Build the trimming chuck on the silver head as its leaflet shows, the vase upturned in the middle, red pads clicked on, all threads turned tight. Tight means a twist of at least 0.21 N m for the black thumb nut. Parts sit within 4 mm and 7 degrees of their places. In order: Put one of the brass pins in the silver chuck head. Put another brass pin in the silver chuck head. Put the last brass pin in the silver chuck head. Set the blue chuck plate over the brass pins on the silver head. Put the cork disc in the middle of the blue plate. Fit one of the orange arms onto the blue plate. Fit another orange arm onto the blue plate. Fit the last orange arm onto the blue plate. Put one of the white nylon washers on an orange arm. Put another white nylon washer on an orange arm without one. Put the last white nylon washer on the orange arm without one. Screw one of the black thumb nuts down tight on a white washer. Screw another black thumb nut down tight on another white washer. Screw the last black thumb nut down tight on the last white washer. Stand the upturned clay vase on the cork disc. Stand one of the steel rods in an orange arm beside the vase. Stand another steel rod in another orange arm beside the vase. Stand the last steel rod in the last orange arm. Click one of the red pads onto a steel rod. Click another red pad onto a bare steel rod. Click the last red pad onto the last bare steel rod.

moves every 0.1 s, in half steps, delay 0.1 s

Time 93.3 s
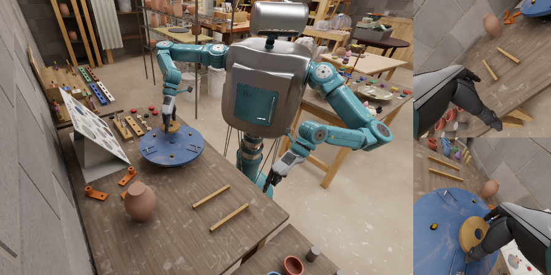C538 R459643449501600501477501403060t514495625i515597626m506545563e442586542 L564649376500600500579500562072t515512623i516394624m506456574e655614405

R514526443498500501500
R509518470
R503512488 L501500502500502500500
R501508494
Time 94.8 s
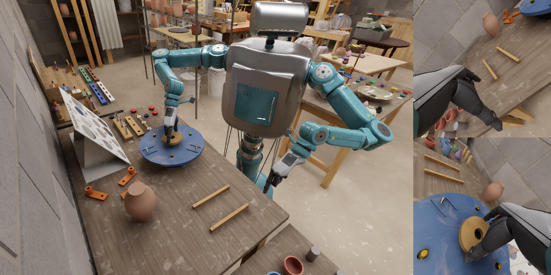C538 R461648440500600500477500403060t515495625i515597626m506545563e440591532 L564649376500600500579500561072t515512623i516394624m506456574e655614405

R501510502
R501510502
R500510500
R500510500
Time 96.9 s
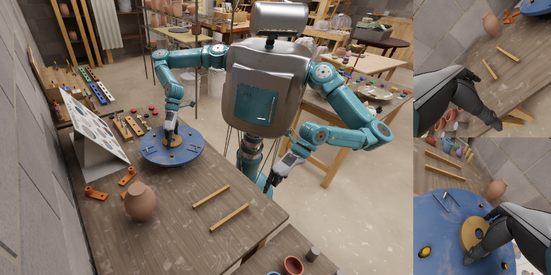C538 R461653440500600500477500403066t515491624i515600625m506545563e440592532 L564649376500600500579500561072t515512623i516394624m506456574e655614405

Ri500506498m500498508
Rt500498499m500500506
Rm500501504
Rm500501503
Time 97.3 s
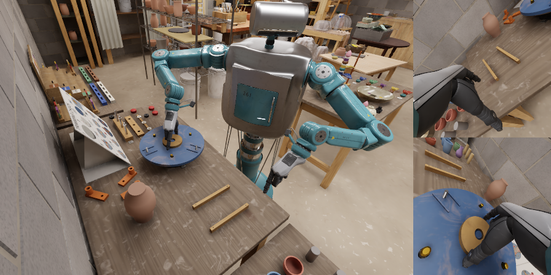C538 R461653440500600500477500403070t515489623i515605624m507543572e440592532 L564649376500600500579500561072t515512623i516394624m506456574e655614405

hold
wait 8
R500498500
R500492500
R500484500
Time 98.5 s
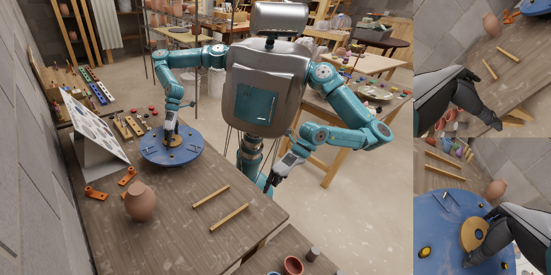C538 R461653440500600500477500403071t515488623i515606624m506544574e440591532 L564649376500600500579500561072t515512623i516394624m506456574e655614405

R500480500
R500480500
R500484500
R500490500
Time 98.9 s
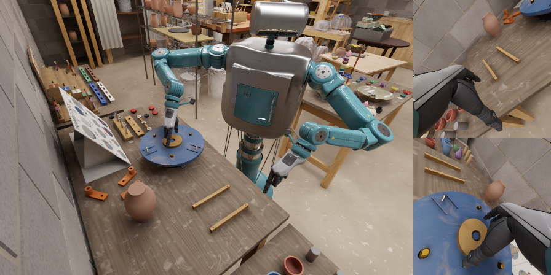C538 R461649440500600500477500403071t515488623i515606624m506544574e440590532 L564649376500600500579500561072t515512623i516394624m506456574e655614405

hold
R500498500
hold
hold
hold
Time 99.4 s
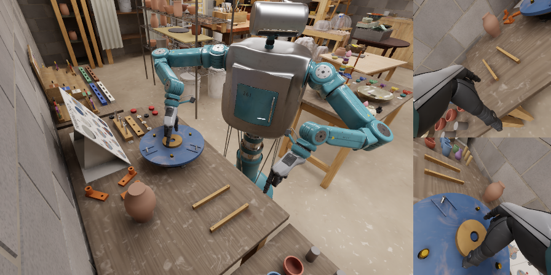C538 R461648440500600500477500403071t515488623i515606624m506544574e440590532 L564649376500600500579500561072t515512623i516394624m506456574e655614405

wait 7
R500486500
R500472500
R500464500
R500466500
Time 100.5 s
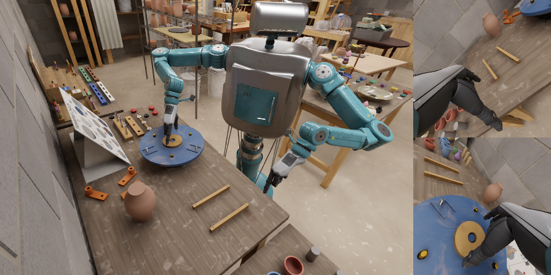C538 R461643440500600500477500403071t515488623i515606624m506544574e440589533 L564649376500600500579500561072t515512623i516394624m506456574e655614405

R500478500
hold
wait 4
Ri502500500m499500504
Ri504500500m499505522
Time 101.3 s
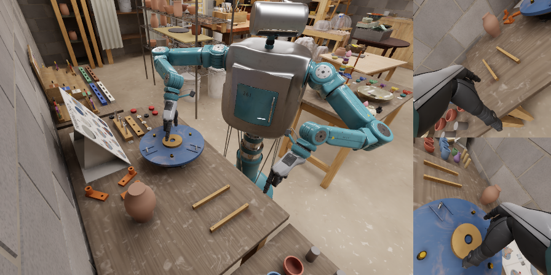C538 R461640440500600500477500403071t515488623i515606624m506543574e440588533 L564649376500600500579500561072t515512623i516394624m506456574e655614405

Ri507500500m498528543
Ri507501500m499552543
Rm500551526
Rm503537507
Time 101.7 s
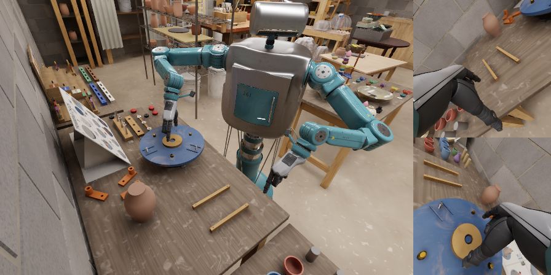C538 R461641440500600500477500403090t515488623i523606624m504580623e440588533 L564649376500600500579500561072t515512623i516394624m506456574e655614405

Rm502518501
hold
hold
hold
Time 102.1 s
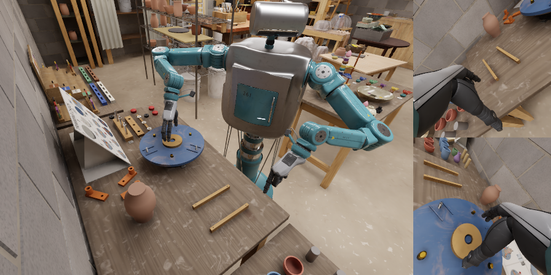C538 R461641440500600500477500403096t515488623i524606624m506607626e440588533 L564649376500600500579500561072t515512623i516394624m506456574e655614405

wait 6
R498496497500504500500t500511502i500489502m500494500
R491492492500510500500t500517502i500483502m500489500
R483488485500518500500t500516501i500485501m500489500
R477482480500524500500t500512500i500489500m500489500
R470476475500532500500t500511500i500489500m500488500
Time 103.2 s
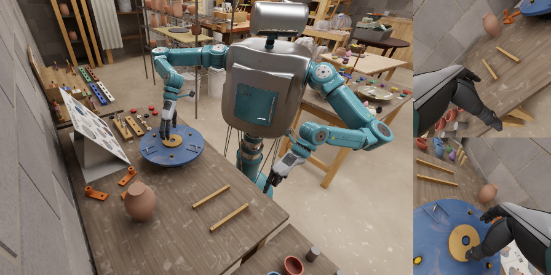C538 R459639438501600500468500405073t515505625i524590626m506596625e440588529 L564649376500600500579500561072t515512623i516394624m506456574e655614405

R465474472500536500500t500507500i500495500m500488500
R464472470500538500500t500505500i500495500m500489500
R464472470501538502500i500497500m500495500e498490456
R464472470501540502500t500501500i500499500m500500499
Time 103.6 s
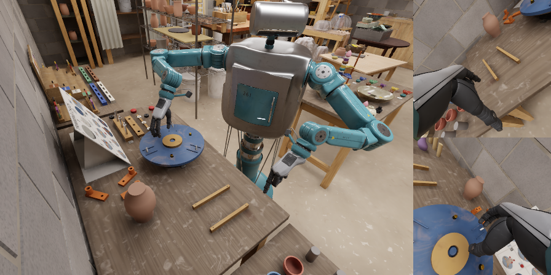C538 R452633432501600500444500417053t515513624i524581626m506581626e439587521 L564649376500600500579500561072t515512623i516394624m506456574e655614405

R464472470501540502500t501505499i500497499m500498499
R465476472500538500500t501500500i500499500m500499500
R465484472498538501500t500503500i500497500m500496500
R464498470500538503500t500498500i500501500m500499500
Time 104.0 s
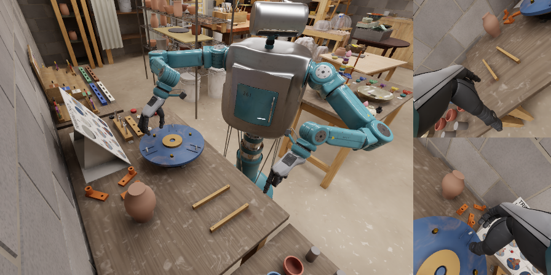C538 R444628426501600500423501436049t515515624i524579625m506580625e440586511 L564649376500600500579500561072t515512623i516394624m506456574e655614405

R464514470501538502500
R464532470500538500500i500501500
R464546470500538500500
R464552470500538503500
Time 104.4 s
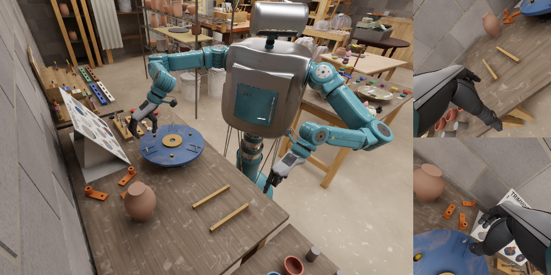C538 R436632420501600500408501460050t515514624i524579625m506579625e443589500 L564649376500600500579500561072t515512623i516394624m506456574e655614405

R467552470500538503500e520516448
R467552470498538501500
R464552470498538501500
R465554472500538500500
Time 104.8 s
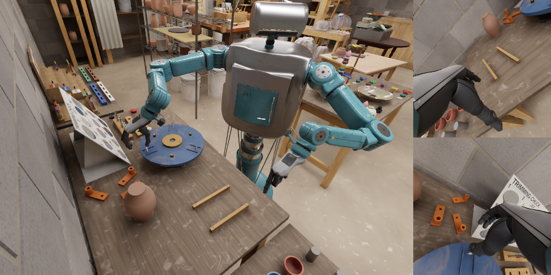C538 R429643414501600500401501487050t515514624i524579625m506579625e448593489 L564649376500600500579500561072t515512623i516394624m506456574e655614405

R468552472501536502500
R473548475500530503500
R480542480498522501500
R487528490498512501500
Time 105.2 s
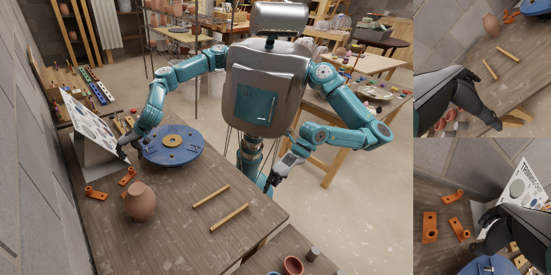C538 R422653408500600500401500512050t515514624i524579625m506579625e456598477 L564649376500600500579500561072t515512623i516394624m506456574e655614405

R495516497500506500500
R499510498
R499506498
R499504498
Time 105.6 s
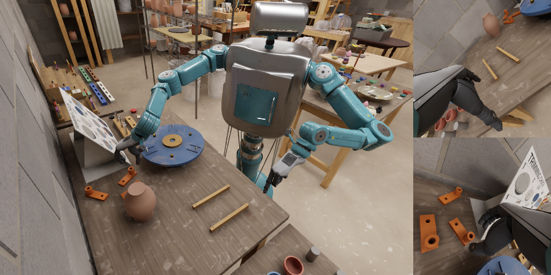C538 R421657407501600500401501516050t515514624i524579625m506579625e458599475 L564649376500600500579500561072t515512623i516394624m506456574e655614405

hold
hold
hold
R498506501498502501500t500505500i500495500m500496500
R497516502
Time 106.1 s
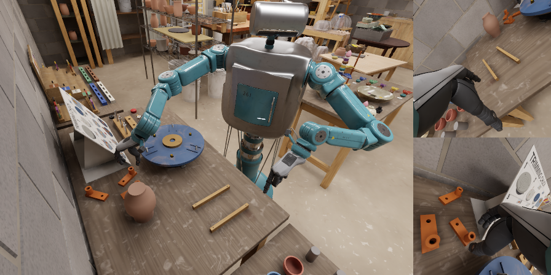C538 R421657407500600500401500516050t515514624i524579625m506579625e458599475 L564649376500600500579500561072t515512623i516394624m506456574e655614405

R494528502t500505500i500495500m500496500
R494534502501502502500t500504500i500495500m500496500
R496538501t500504500i500495500m500496500
R498538501i500495500m500496500
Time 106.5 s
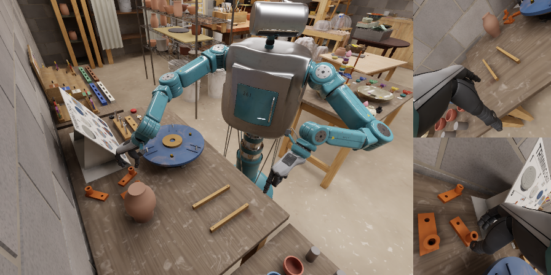C538 R420663408500600500402500518037t515520624i524572625m506573625e460602474 L564649376500600500579500561072t515512623i516394624m506456574e655614405

R500528500t500503500i500495500m500496500
R500518500t500503500i500495500m500496500
Rt500504500i500495500m500496500
R500502500i500495500m500496500
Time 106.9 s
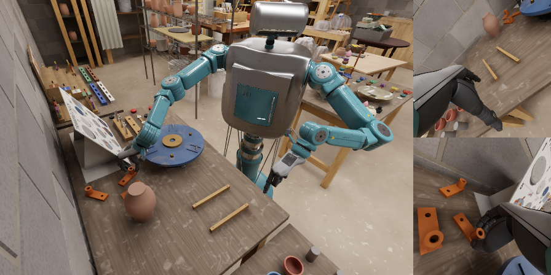C538 R420669408500600500402500518028t516524624i524566625m506568625e462604473 L564649376500600500579500561072t515512623i516394624m506456574e655614405

Rt499504500i500495500m500496500
Rt499504500i500495500m500496500
Rt500504500i500495500m500496500
Rt500499500i500499500m500496500
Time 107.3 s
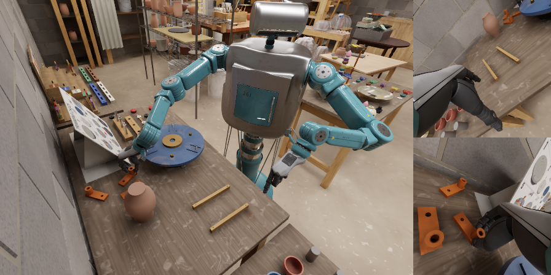C538 R420669407499600500402499518019t515527624i524561626m506563625e462604473 L564649376500600500579500561072t515512623i516394624m506456574e655614405

Rm500496500
Rm500496500
Rt501507499i499496499m500499500
Rt501517496i499492498m500496498
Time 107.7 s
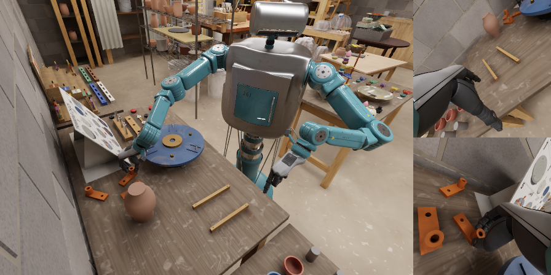C538 R420669408499600500402499518019t515526624i524560626m506560625e462604473 L564649376500600500579500561072t515512623i516394624m506456574e655614405

hold
Rt501516496i499492497m500494497
Rt502516496i498491497
hold
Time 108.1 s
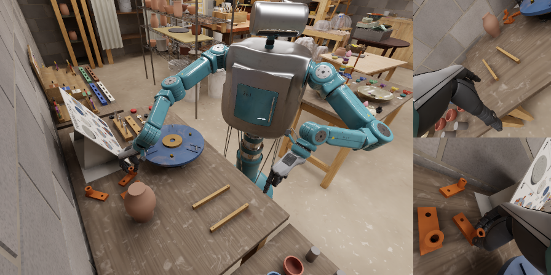C538 R420669408499600500402499518016t515529624i524559626m506560625e462604473 L564649376500600500579500561072t515512623i516394624m506456574e655614405

Rt502516495
Rt503516495
hold
hold
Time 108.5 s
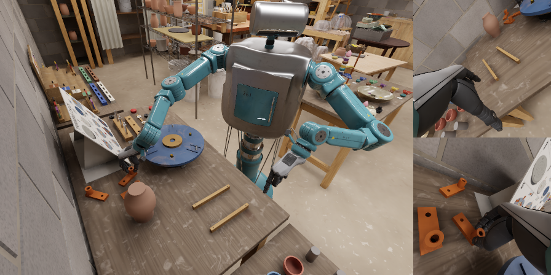C538 R420669408499600500402499518015t515529624i524559626m507560625e462604473 L564649376500600500579500561072t515512623i516394624m506456574e655614405

hold
hold
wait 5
R500488500
R500474500
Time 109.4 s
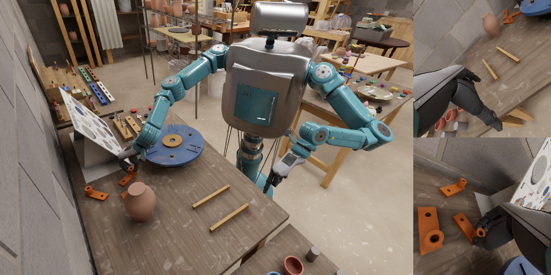C538 R420668408499600500402499518015t515529624i524559626m507560625e462604473 L564649376500600500579500561072t515512623i516394624m506456574e655614405

R504454499500496500500e478474514
R513438500500492500500e472468519
R523428500499486498500e468466528
R534428498499478498500
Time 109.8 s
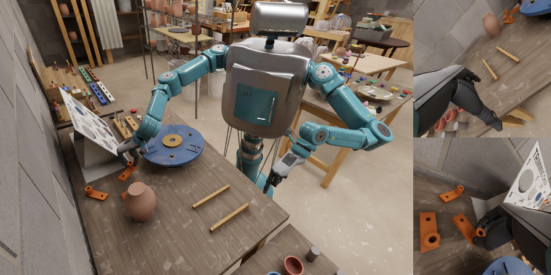C538 R422656407499600500401499512015t516529624i524559626m507560625e456598477 L564649376500600500579500561072t515512623i516394624m506456574e655614405

R546434497502470499500
R555440495502466499500
R559444494500464500500
R559444494500462500500
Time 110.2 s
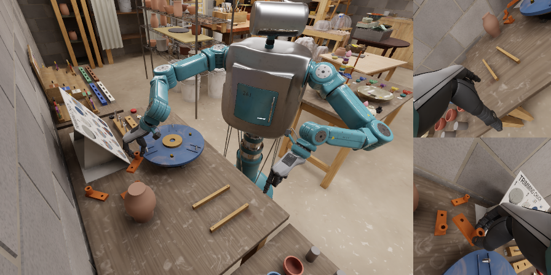C538 R433643407499600499401499488015t516529624i524559626m507560625e451593483 L564649376500600500579500561072t515512623i516394624m506456574e655614405

R558444495502462499500
R558444495502462499500
R559444494499462498500e489470511
R559446497500462497500
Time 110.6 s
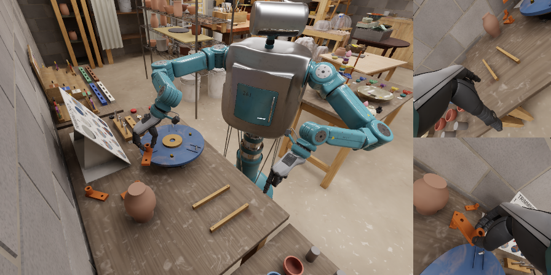C538 R446631406499600499408499461015t516529624i524559626m507560625e448588486 L564649376500600500579500561072t515512623i516394624m506456574e655614405

R557454504502462499500
R551466510500462500500
R546482523500462500500
R542496533502464499500
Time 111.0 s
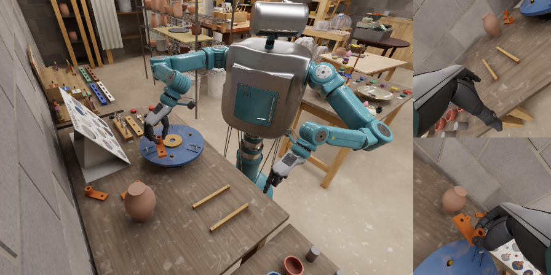C538 R457623408499600499422499437015t516529624i524559626m507560625e446585490 L564649376500600500579500561072t515512623i516394624m506456574e655614405

R538510542500464497500
R536516546500462497500
R534520547502462499500
R534518547500462500500
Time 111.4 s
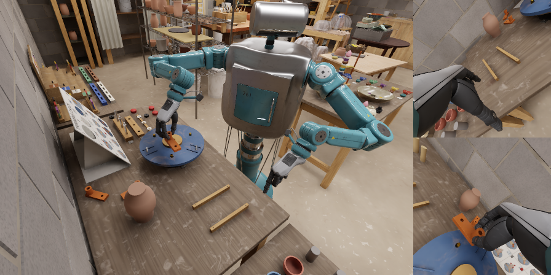C538 R465626417500600500442500418015t516529624i524559626m507560625e442587501 L564649376500600500579500561072t515512623i516394624m506456574e655614405

R533520548500462500500e488500555
R534518550502462499500
R534520547502464499500
R532522544502466499500
